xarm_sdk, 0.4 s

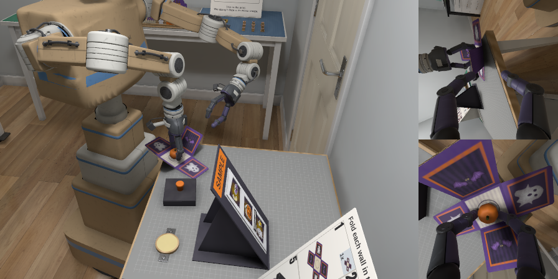R 385 -164 25, 0 0 -100, -70 72 0, 33, tips 0 -26 146, 0 24 146. L 440 7 65, -27 -83 -49, 15 47 -87, 48, tips 0 32 146, 0 -32 147. Base. Camera 818 -936 727, -30 74 -59, 92 39 1
right.set_servo_cartesian([384.5, -164.3, 25.5, -179.8, 0.1, -135.7])
right.set_gripper_position(222)
right.move_thumb(0.0, -25.7, 145.8)
right.move_index(0.0, 23.8, 146.2)
left.set_servo_cartesian([440.0, 7.4, 65.1, -119.7, 0.0, 161.7])
left.set_gripper_position(321)
left.move_thumb(0.0, 32.5, 145.8)
left.move_index(0.0, -31.8, 146.8)
base.move(0.0, 0.0, 0.0)

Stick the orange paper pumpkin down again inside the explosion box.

right.set_servo_cartesian([385.9, -158.8, 27.7, -179.9, 0.0, -165.9])
right.set_gripper_position(121)
right.move_thumb(0.0, -17.2, 143.6)
right.move_index(0.0, 11.1, 142.4)
left.set_servo_cartesian([439.9, 7.3, 65.1, -119.7, 0.0, 161.8])
left.set_gripper_position(324)
left.move_thumb(0.0, 32.5, 146.5)
left.move_index(0.0, -31.9, 146.8)
